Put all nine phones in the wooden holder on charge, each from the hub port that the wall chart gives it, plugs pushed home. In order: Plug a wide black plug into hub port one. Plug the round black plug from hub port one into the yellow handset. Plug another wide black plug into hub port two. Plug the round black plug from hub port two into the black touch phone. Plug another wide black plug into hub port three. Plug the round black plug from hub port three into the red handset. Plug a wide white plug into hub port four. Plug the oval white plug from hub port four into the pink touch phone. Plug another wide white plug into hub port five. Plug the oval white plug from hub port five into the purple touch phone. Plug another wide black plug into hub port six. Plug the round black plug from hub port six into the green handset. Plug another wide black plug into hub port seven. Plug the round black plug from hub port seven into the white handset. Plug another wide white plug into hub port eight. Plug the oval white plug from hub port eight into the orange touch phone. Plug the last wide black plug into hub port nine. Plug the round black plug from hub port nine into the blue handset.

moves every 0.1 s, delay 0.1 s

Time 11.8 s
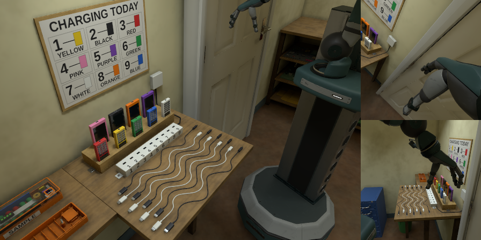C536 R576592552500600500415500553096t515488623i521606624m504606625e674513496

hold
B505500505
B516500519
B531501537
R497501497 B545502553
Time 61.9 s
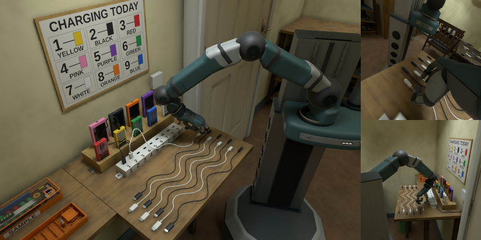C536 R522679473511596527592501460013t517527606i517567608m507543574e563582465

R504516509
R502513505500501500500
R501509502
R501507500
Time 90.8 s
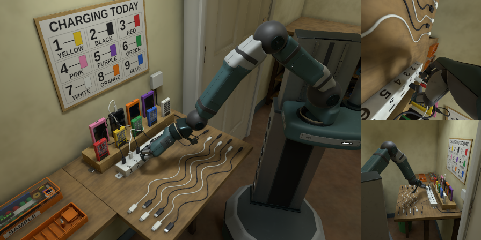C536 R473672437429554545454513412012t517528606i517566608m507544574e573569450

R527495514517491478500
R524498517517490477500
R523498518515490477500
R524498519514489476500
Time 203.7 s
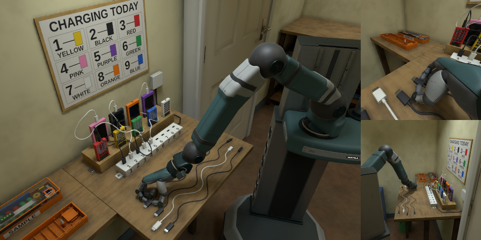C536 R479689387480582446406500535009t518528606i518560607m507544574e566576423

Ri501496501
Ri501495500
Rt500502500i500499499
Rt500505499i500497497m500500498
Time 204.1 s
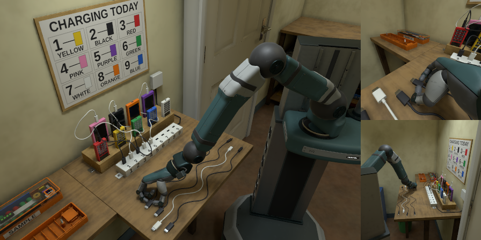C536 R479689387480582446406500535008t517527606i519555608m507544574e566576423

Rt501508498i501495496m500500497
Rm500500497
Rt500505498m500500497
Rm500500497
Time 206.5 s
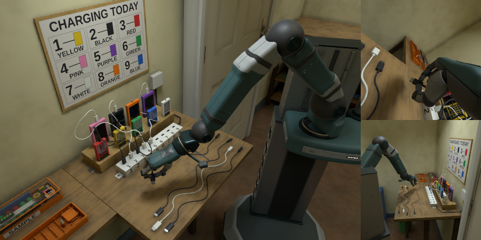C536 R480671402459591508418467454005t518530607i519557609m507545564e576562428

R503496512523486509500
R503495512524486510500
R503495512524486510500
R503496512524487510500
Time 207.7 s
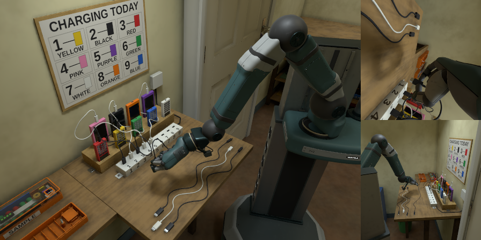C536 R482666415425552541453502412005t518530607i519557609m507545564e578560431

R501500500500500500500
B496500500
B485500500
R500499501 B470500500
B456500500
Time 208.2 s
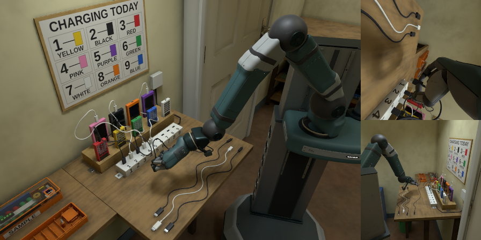C536 R482666417425552541453502412005t518530606i519557609m507545564e579560433

B447500500
B443500501
B445500501
B451500501
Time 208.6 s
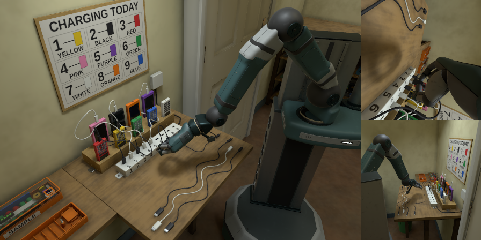C536 R486666435425552541453502412005t518530607i519557609m507545564e584560453

B461500500
B476500500
hold
hold
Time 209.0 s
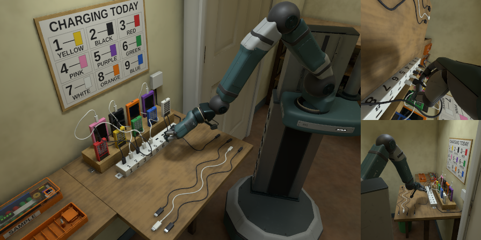C536 R491666454425552540454501411005t518530606i519557609m507545564e588560469

hold
hold
hold
R500500499
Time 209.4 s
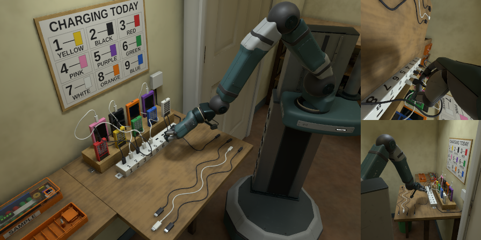C536 R491666454425552541454502411005t518530606i519557609m507545564e588560469

R496499503500501500500
R487498511500503500500
R480500517500504500500
R479503518500504500500
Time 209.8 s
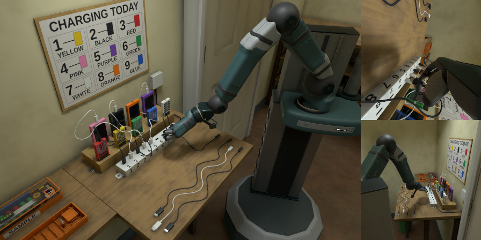C536 R489665455425552542452502412005t518530606i519557609m507545564e587560470

R482506515500503500500
R487510512500502500500
R491511508500502500500t500503498i501494497
R493509505
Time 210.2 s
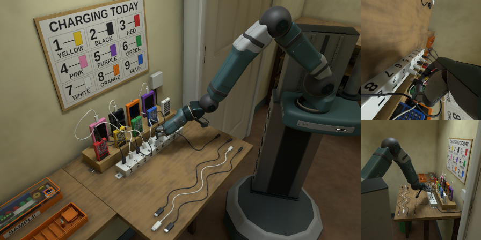C536 R482667461427552545448502414005t518530606i519557609m507545564e582564472

R495506504
hold
hold
hold
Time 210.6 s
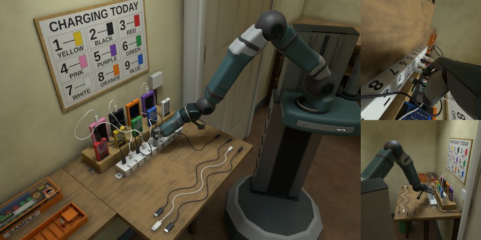C536 R479671464428552546447502415005t518531607i519557609m507545564e580567472

R501504496502498502500
R501508494503497503500
R501508495502498503500
R500506498501499501500
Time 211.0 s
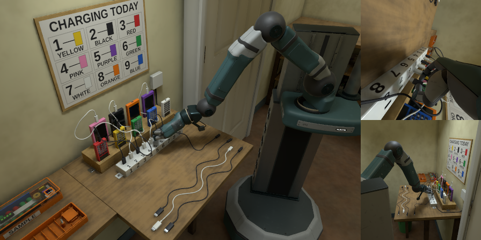C536 R479672462426549546449503414005t518531607i519557609m507545564e579568472

R500504499
R500503500
hold
Rt500504498i501492496
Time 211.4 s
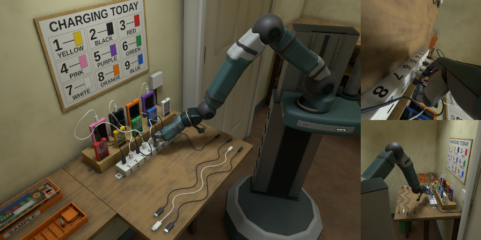C536 R479674462425548546449503414005t518531607i519557609m507545564e577570471

Rt500505498m500500499
R500502500t500506497i501490495
Rt501507496i502489494
Ri502488494
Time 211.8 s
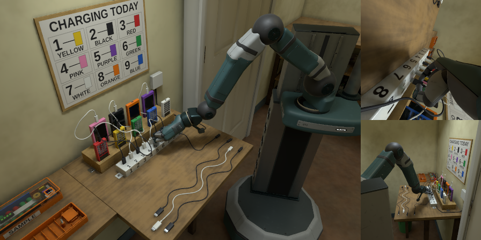C536 R479674462425548546449503414004t517532607i519557610m507545564e577570471

Rt502513492i503483489
Rt502519488i503477484
R500503500t502520487i504476482
R500506500t503521487
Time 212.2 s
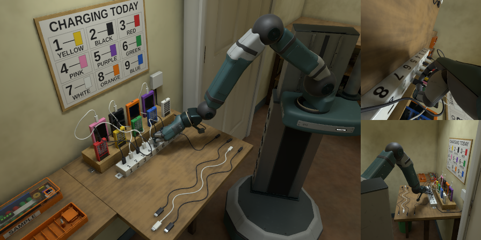C536 R479674462425548546449503414004t517532607i519557610m507545563e577570471

R501509501
R501511501
R501512502
hold
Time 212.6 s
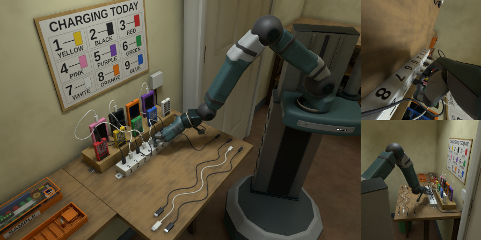C536 R479675461425547546449502414003t516532607i518557611m507545563e576571471

R501507502
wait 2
R501504502t503519488i505478484
R501501502t502511495i502490491m500499504
Rt501499499i500504496m500501507
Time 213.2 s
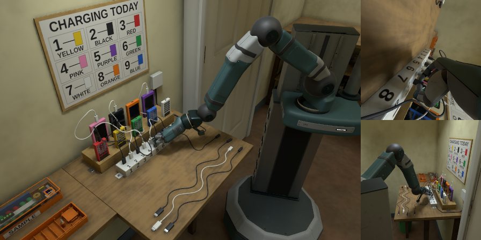C536 R479676462425548546449502414003t517533608i518557611m507545563e576571471

R500501502t501494500i499509497m500499510
R500500501500500500500t501493501i499509498
Rt500494501i499507500
Rt500499499i500502500
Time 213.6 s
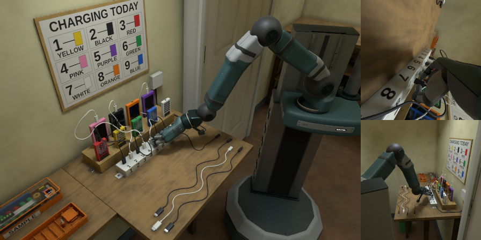C536 R480677462425548546449503414009t517530607i518563607m507544572e576571471

R500500500
R502499499
R512493491500498500500t500504498i500497499
R523487485501496499500t500502500i500498500
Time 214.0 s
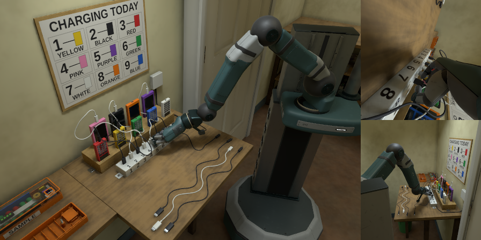C536 R480676462425548546449503414013t518527606i518567607m507543574e576571471

R530485491506495493500t500504499i500497499m500500499
R533488504512494486500t500507498i501493498m500500497
R531494515516494480500t500501500i500499500m499500500
R528499522517493478500t500497501i500502501
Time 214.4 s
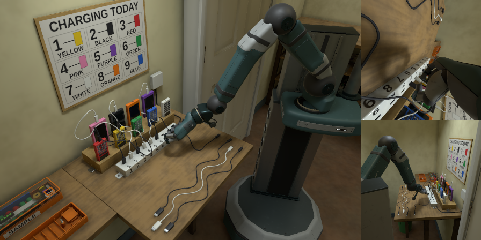C536 R493671460428552546458519411004t518533605i518561606m507543572e586561471

R527502525517493477500m500500502
R526502527515492476500t500497501
R526501527514492475500m500500501
R526501528512491475500
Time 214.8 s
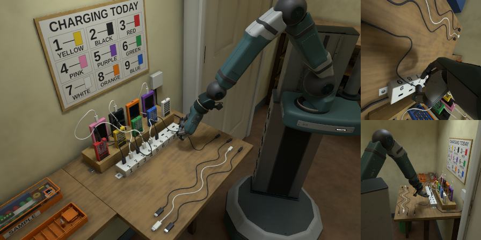C536 R505672470441562552479550416010t518529606i518565607m506543574e593555474

R526501528511490474500
R527502528509490473500
R526502529507490473500
R526502530505490473500
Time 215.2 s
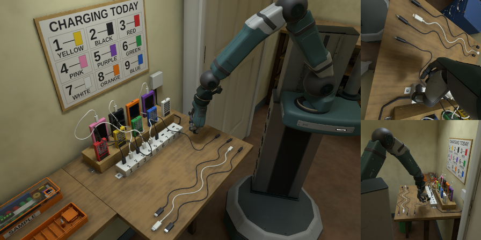C536 R517673481458573554513564424010t518529606i518565607m506543574e595553478

R527502530503490473500
R527502529500490472500
R527502529498490472500
R526502528496491472500
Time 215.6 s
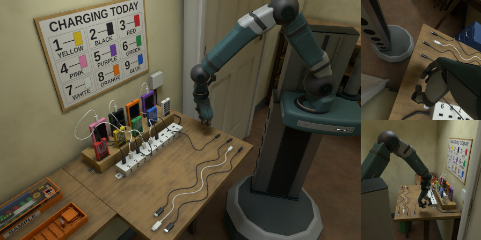C536 R529674493480583552547554431010t518529606i518565607m506543574e590556482

R526502528493492473500
R526503527491493474500
R523503524490495476500
R520503520490496479500
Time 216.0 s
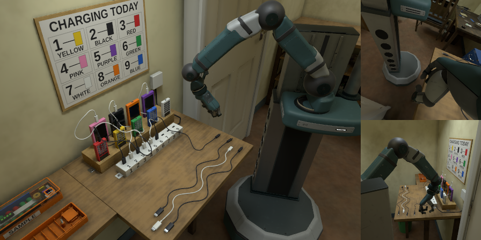C536 R541675505507591541571525434010t518529606i518565607m506543574e583563489

R515502515492498485500
R511501511494499489500
R506501505
R501501501499500498500
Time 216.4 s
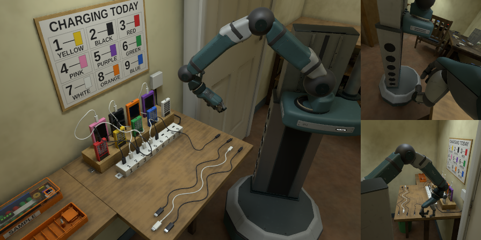C536 R548676511523592532576504435010t518529606i518565607m506543574e577570496

R500500499
hold
hold
B508500500
B522500500
